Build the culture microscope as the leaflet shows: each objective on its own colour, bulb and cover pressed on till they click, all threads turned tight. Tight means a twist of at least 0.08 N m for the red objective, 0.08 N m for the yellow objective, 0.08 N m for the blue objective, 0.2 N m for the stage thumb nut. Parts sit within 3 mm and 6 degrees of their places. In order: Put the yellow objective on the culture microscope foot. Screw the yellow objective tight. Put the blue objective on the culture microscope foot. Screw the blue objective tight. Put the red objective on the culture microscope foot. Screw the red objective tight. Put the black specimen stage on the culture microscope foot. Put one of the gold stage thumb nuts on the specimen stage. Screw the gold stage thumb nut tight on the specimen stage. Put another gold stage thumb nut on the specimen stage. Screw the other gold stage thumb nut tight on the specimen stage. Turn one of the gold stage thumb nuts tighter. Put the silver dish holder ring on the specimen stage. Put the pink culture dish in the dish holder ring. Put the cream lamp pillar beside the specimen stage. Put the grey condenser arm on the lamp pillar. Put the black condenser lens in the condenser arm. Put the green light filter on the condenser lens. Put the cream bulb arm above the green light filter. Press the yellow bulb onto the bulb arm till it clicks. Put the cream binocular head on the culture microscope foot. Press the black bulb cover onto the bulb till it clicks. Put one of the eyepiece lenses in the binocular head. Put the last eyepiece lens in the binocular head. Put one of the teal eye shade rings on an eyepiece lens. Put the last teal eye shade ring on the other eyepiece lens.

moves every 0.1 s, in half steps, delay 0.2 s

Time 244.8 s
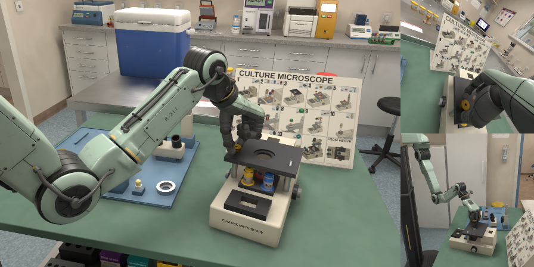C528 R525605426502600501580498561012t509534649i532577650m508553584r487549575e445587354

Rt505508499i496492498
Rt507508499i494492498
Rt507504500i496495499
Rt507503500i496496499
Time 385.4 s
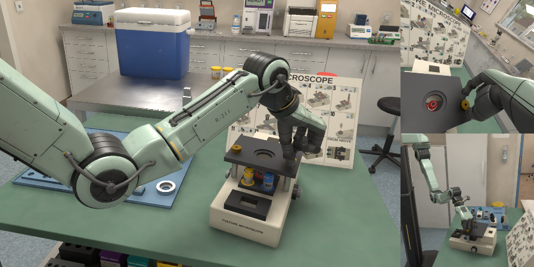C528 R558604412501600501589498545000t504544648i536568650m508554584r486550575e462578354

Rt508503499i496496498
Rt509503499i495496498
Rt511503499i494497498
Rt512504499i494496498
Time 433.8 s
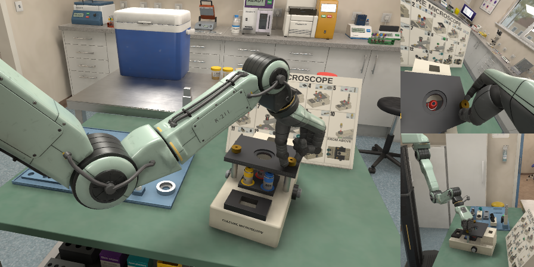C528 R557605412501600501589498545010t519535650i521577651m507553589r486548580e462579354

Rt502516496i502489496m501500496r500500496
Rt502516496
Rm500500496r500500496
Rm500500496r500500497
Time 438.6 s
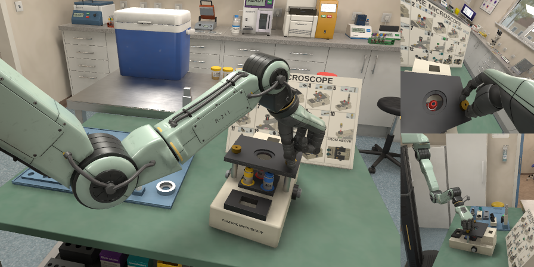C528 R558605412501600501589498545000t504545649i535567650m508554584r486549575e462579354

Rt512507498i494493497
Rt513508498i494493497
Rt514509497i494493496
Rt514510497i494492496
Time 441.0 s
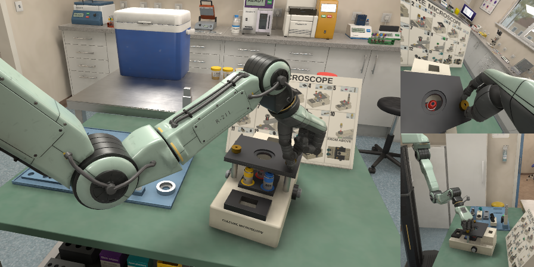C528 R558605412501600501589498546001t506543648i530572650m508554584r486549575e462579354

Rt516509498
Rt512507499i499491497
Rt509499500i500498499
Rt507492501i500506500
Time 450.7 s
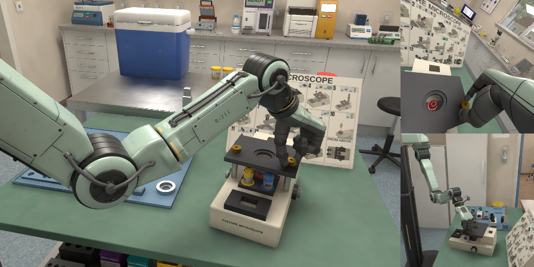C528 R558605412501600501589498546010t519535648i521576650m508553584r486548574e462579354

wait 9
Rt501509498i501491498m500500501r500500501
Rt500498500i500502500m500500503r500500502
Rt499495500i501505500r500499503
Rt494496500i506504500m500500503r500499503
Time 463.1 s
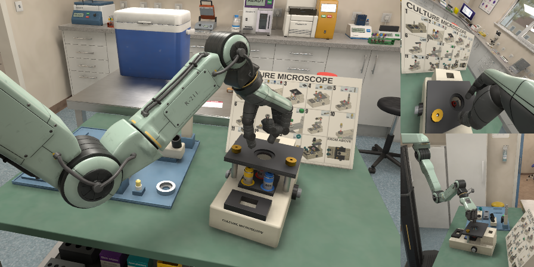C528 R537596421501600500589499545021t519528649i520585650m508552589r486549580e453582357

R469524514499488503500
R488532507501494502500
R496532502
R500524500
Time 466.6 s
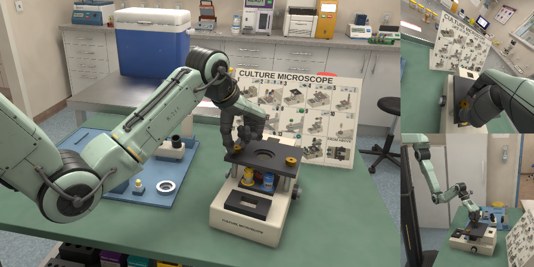C528 R526605426500600500580500559009t519536648i521575650m508552585r486549576e446587354

Rt501506499i501494499m500500496r500501497
Rm500500496r500501497
Rm500500497r500501497
Ri501493498m500501498
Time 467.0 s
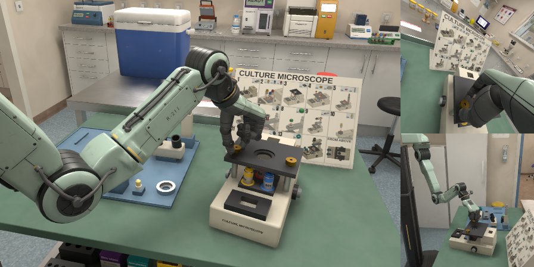C528 R526605426500600501580500559010t520535648i521575650m508552580r486549572e446587354

Rm500501498r500501498
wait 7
Rt501508498i501492498m500500501r500500501
Rt500496500i500504500m500500503r500499502
Rt498495500i502505500m500500504r500499503
Rt492497500i507503500r500499503
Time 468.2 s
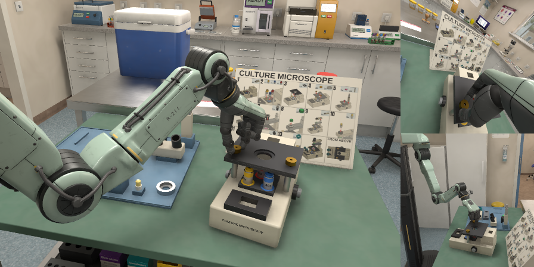C528 R526605426500600500580500560010t520535649i521575650m508553577r486551569e446587354

Rt486503500i513497500m500500503r500500503
Rt485508500i515492500
Rt490509500i510491500m500500502r500500502
Rt499511500i501490499
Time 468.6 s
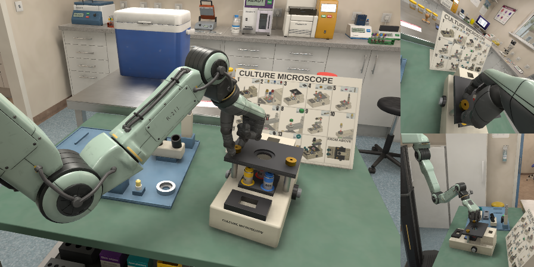C528 R526605426500600501580500560013t508533649i532577650m508553582r486550573e446587354

Rt508513499i494487497m500500501
Rt513515498i492485495m500500501r500500501
Rt513508499i493489496m500500501
Rt513507499
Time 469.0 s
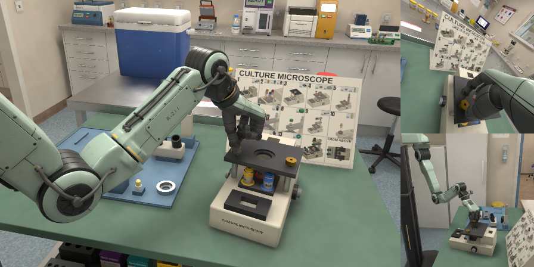C528 R526605426500600501580500560000t504544649i536568650m508553583r486550574e446587354

Rt514507498i493489495m500500501
Rt515508498r500500501
Rt515509497i493488494
Rt516509497i494488495
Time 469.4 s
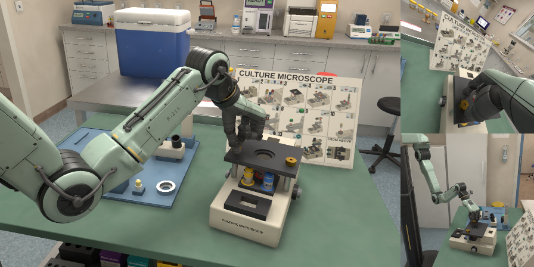C528 R526605426500600501580500560000t507543648i532570651m508553584r486550575e446587354

Rt516510497i494487495
Rt516510497
Ri497487495
R492496502498500501500t510493502i497504500
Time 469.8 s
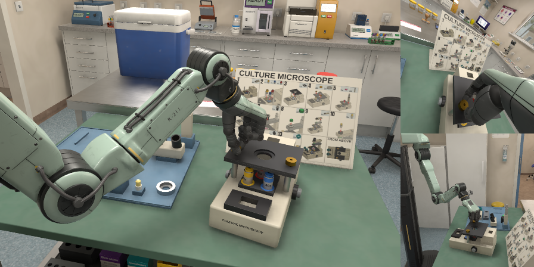C528 R526605426500600501580500560002t508542647i525572650m508553585r486550576e446587354

R489496506t507489502i498508501
Rt506489502i500508501
Rt497495500i505504500
Rt489501500i511498500
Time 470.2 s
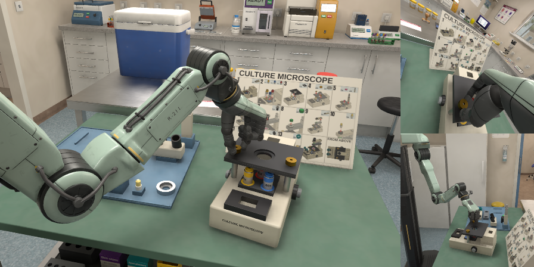C528 R526605425500600500580500560012t518534649i521578650m508553585r486550576e446587354

Rt485506500i515494500
R503500496t487509500i513492500
Rt495510500i505491499
R498500501t505512499i496488497
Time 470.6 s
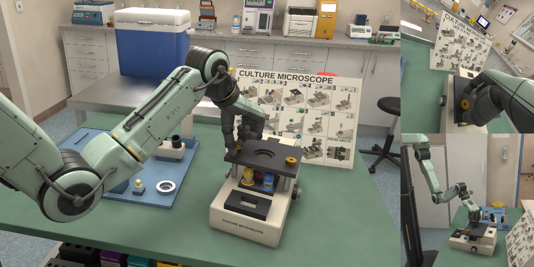C528 R526605425500600500580500560010t505535649i535576651m508553585r486550576e446587355

Rt512515498i492484495
Rt514508499i493487496
R500498500i493489496
hold
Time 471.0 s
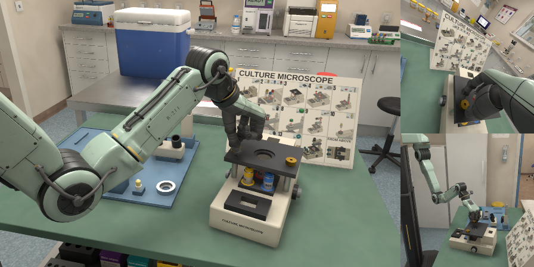C528 R526605426500600500580500560000t505545649i537568650m508553585r486550576e446587355

R497500499t513508498i492488495
Rt515509497
Rt515509497i493488495
Rt515509496i494487494
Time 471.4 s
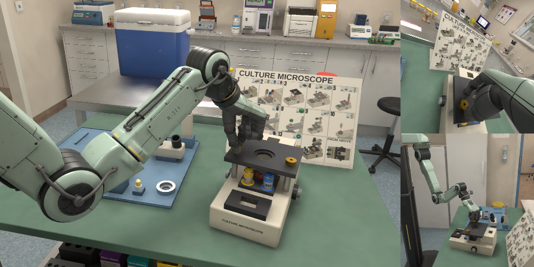C528 R526605426500600500580500560000t507543648i531571651m508553585r486550576e446587355

Rt516510497i495487495
Rt516510497i497486495
Rt510493502i497502500
Rt507490502i498506501
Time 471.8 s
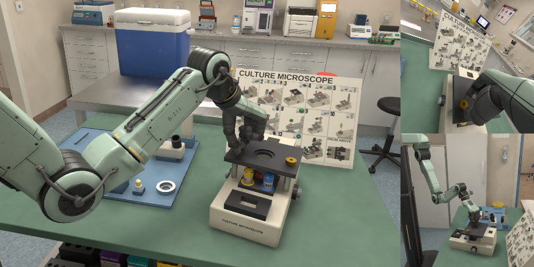C528 R527605425500600500580500560001t511543647i523572650m508553585r486550576e446587354

Rt506488502i499508501
Rt500494500i503504500
Rt491499500i509500500
Rt485505500i514495500
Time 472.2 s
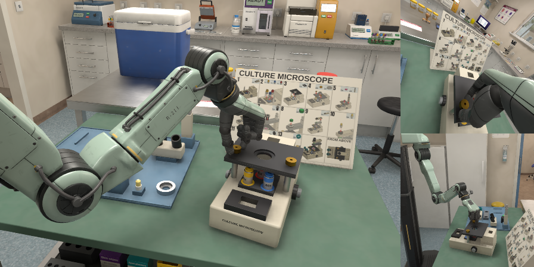C528 R525605426500600500580500560015t519532649i521579651m508553585r486550576e446587354

R504498498t485508500i514492500
Rt492509500i508491499
Rt502511500i500490498
Rt510514499i493486496
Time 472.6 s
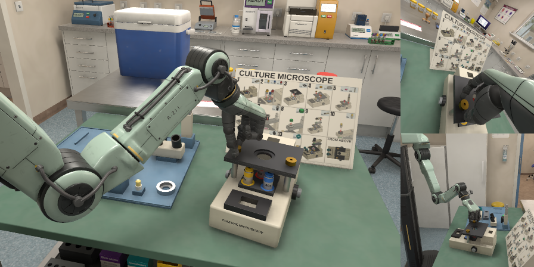C528 R526605425500600500580500560007t503537649i537573651m508553585r486550576e446587355

Rt512514498i491485495
R497500499t512507499i493489496
Rt513507499
Rt514507498i494489495
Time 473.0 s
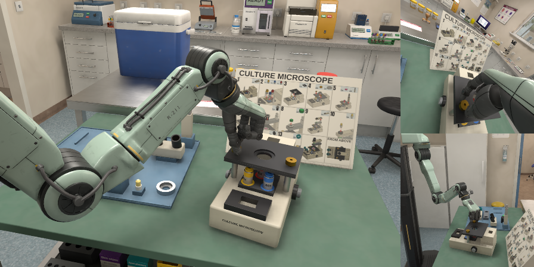C528 R526605426500600500580500560000t505545649i535569650m508553585r486550576e446587355

Rt515508498i493489495
Rt516509497
Rt515509497i494487495
Rt516510497i495487495
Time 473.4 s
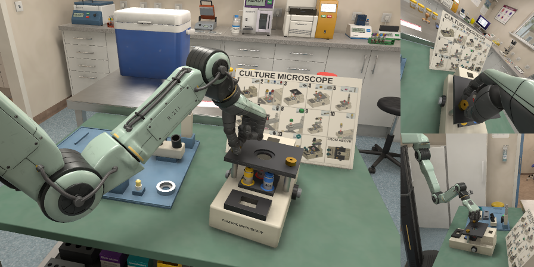C528 R526605426500600500580500560000t507543648i530571650m508553585r486550576e446587355

Rt516510497i495486495
Ri498486495
Rt510491502i498504500
Rt507487502i500508501
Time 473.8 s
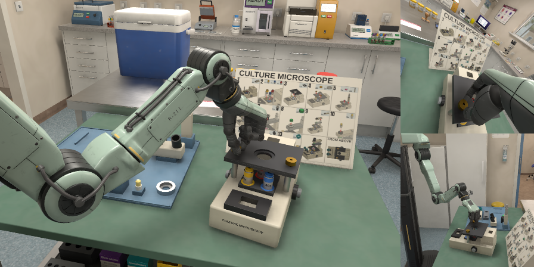C528 R527605425500600500580500560000t511543647i522572650m508553585r486550576e446587354

Rt505488502
Rt495496500i506503500
R502500499t487502500i512497500
Rt485507500i515493500
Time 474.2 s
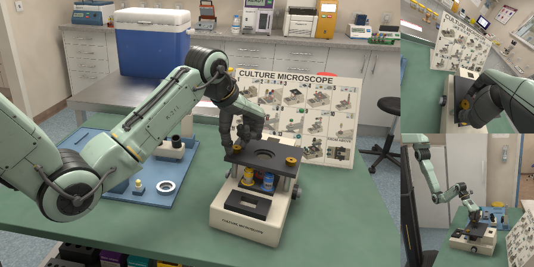C528 R525605426500600500580500560016t518531649i522579651m508553585r486550576e446587355

R503500496t489509500i511492500
Rt498510500i503491499
Rt507513499i495488497
Rt512515498i492484495
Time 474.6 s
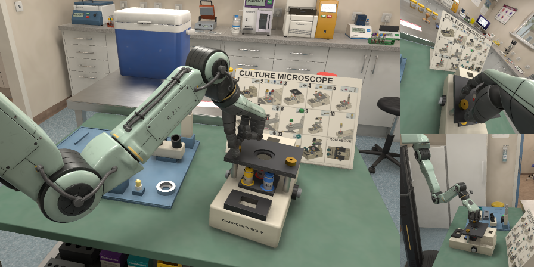C528 R526605425500600500580500560005t502538649i538572651m508553585r486550576e446587355

Rt513508499i493487496
R500500500i494488496
Ri493488495
R497500499t512508499
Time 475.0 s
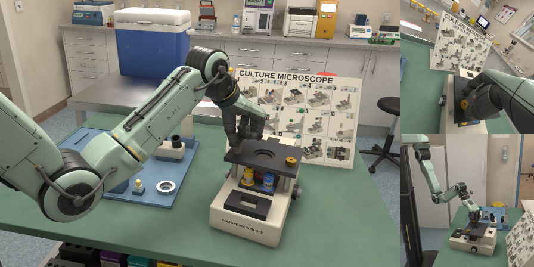C528 R526605426500600500580500560000t506544649i536570651m508553585r486550576e446587355

Rt513508498i493488495
Rt514509497
Rt514509497i495488495
Rt514509497i496487494
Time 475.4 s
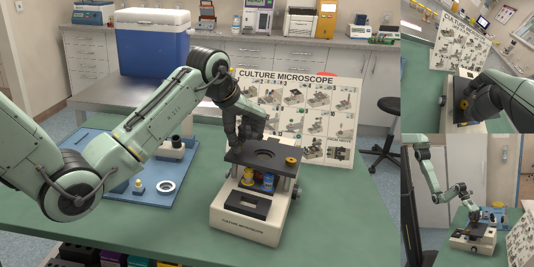C528 R526605425500600500580500560000t508543648i531571651m508553585r486550576e446587355

Ri496487495
Rt504493502i498502500
Rt503490502i500505500
Rt503490502i502505500
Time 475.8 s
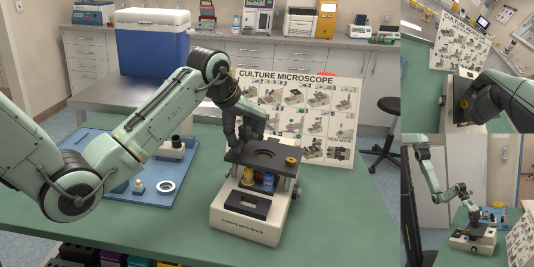C528 R526605425500600500580500560002t509543647i527573650m508553585r486550576e446587354

Rt499496500i504502500
Rt494501500i507498500
Rt491505500i509495500
Rt491507500i508494500
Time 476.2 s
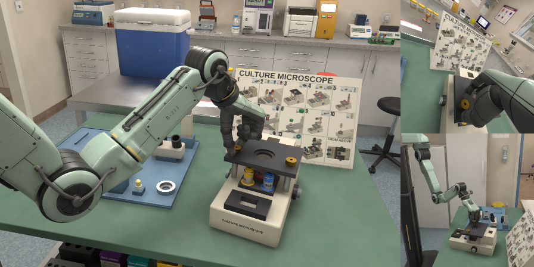C528 R525605425500600500580500560013t509533649i531577651m508553585r486550576e446587355

Rt497508499i503493499
Rt505511499i496490498
Rt511514499i492486496
Rt512513498i492485495
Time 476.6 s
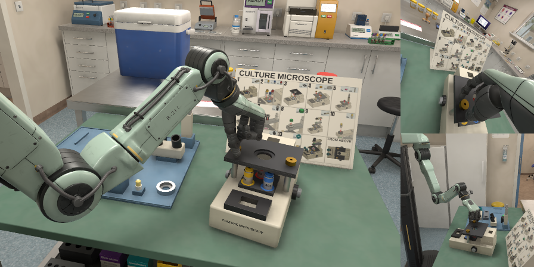C528 R525605425500600500580500560001t502541649i538570650m508553585r486550576e446587355

Rt513507500i494489496
hold
Rt513507499
hold
Rt513508499i494488496
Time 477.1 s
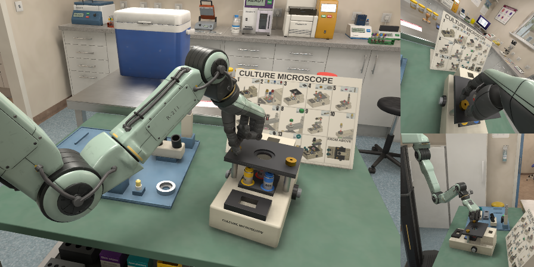C528 R525605426500600500580500560000t506544649i535569650m508553585r486550576e446587355

Ri494488495
Rt514508498i494488495
Ri495488495
hold
Rt499495501i502502500
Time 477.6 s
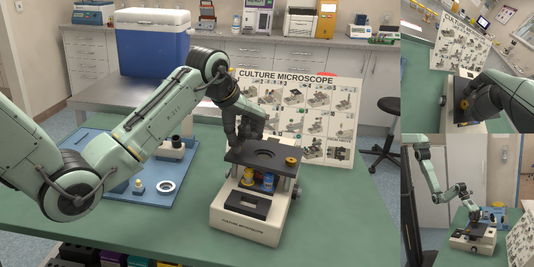C528 R526605425500600500580500560000t507543648i532571651m508553585r486550576e446587354

Rt497492501i503504500
Rt497493501i503503500
Rt496498500i503500499
Rt496502500i504497500
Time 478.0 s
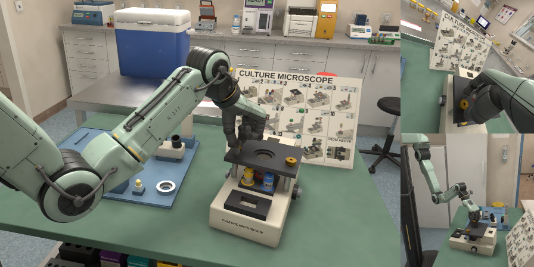C528 R526605425500600500580500560005t507539648i533574651m508553585r486550576e446587354

Rt496504500i505496500
Rt498505500i502496500
Rt503507500i497493499
Rt510512499i493488497
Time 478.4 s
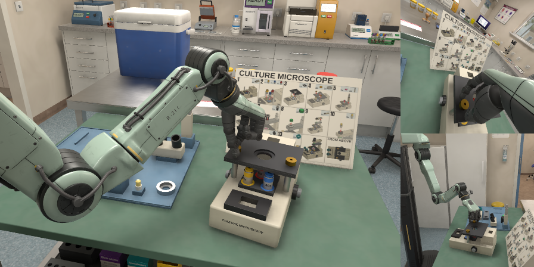C528 R526605425500600500580500560006t502538649i538573651m508553585r486550576e446587355

Rt513514498i492485495
Rt513507500i494488496
Ri494489496
hold
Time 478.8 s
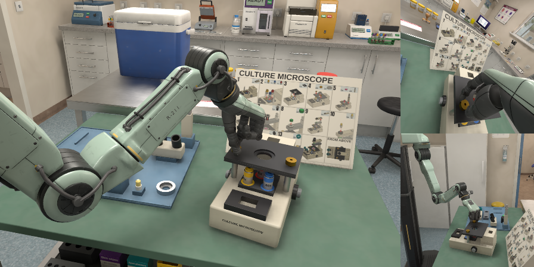C528 R525605426500600500580500560000t505545648i536568650m508553585r486550576e446587355

hold
Rt512507499
Ri495489496
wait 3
Rt508510498i496487495
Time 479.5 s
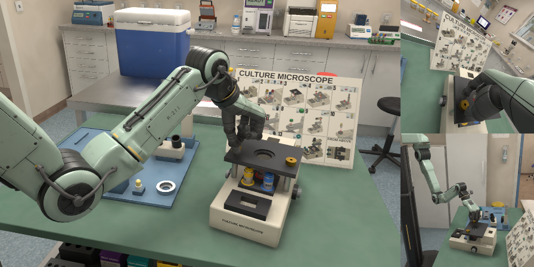C528 R526605426500600500580500560000t506544648i534570651m508553585r486550576e446587355

Rt502503500i500494498
Rt496496500i504501499
Rt496494500i503503499
Rt501492500i498505499
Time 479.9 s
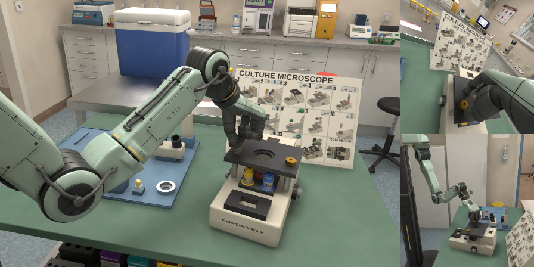C528 R526605426500600500580500560000t506543648i535571651m508553585r486550576e446587354

Rt508491500i491507500
Rt514492500i487506500
Rt501500500i499500500
Rt500501500i499500500m500500501
